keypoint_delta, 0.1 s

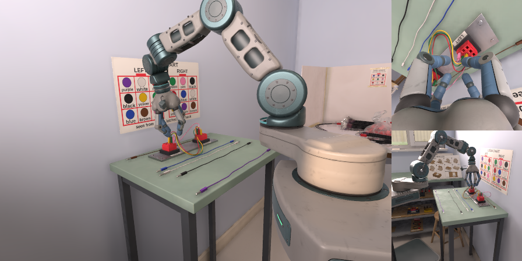R -96 176 814, 16 97 18, -74 -1 67, 44, tips 0 -32 158, 28 0 156, 0 32 158, -32 0 158. Base. Camera 1120, -1 22 98, 100 4 0

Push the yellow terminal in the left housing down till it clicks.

R499517497502500500502500500t500500501i504500502m500500500r500500500 B500500500
